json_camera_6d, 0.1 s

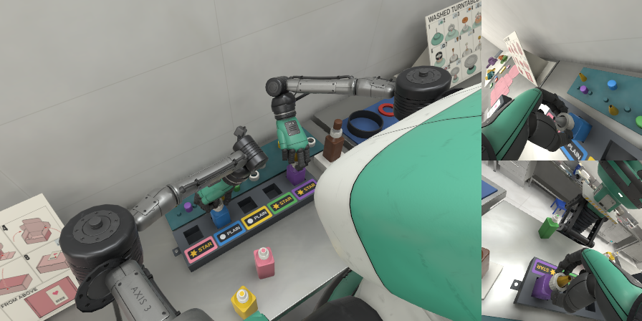R 166 -2 851, 9 66 74, 30 69 -66, 31, tips 15 23 124, 24 69 125, 6 69 125, -10 40 66, -22 39 59. L -65 113 777, 10 66 75, 99 -10 -4, 31, tips 15 -23 125, 24 -69 126, 7 -69 126, -10 -40 66, -21 -39 60. Base. Camera 776, -10 -66 -74
{"right": {"position": [0.166, -0.002, 0.851], "rotation": [0.951, -0.282, 0.131, 0.296, 0.694, -0.656], "gripper": 0.031, "thumb": [0.015, 0.023, 0.124], "index": [0.024, 0.069, 0.125], "middle": [0.006, 0.069, 0.125], "ring": [-0.010, 0.040, 0.066], "little": [-0.022, 0.039, 0.059]}, "left": {"position": [-0.065, 0.113, 0.777], "rotation": [-0.053, -0.745, 0.665, 0.994, -0.104, -0.037], "gripper": 0.031, "thumb": [0.015, -0.023, 0.125], "index": [0.024, -0.069, 0.126], "middle": [0.007, -0.069, 0.126], "ring": [-0.010, -0.040, 0.066], "little": [-0.021, -0.039, 0.060]}, "base": [0.000, 0.000, 0.000]}

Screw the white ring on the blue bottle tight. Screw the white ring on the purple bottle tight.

{"right": {"position": [0.166, -0.002, 0.852], "rotation": [0.991, -0.131, -0.008, 0.092, 0.738, -0.669], "gripper": 0.028, "thumb": [0.015, 0.024, 0.124], "index": [0.023, 0.068, 0.125], "middle": [0.006, 0.068, 0.125], "ring": [-0.010, 0.040, 0.065], "little": [-0.021, 0.039, 0.059]}, "left": {"position": [-0.064, 0.114, 0.777], "rotation": [0.155, -0.750, 0.643, 0.983, 0.053, -0.175], "gripper": 0.015, "thumb": [0.015, -0.027, 0.124], "index": [0.023, -0.067, 0.125], "middle": [0.007, -0.066, 0.124], "ring": [-0.010, -0.040, 0.065], "little": [-0.021, -0.039, 0.059]}, "base": [0.000, 0.000, 0.000]}
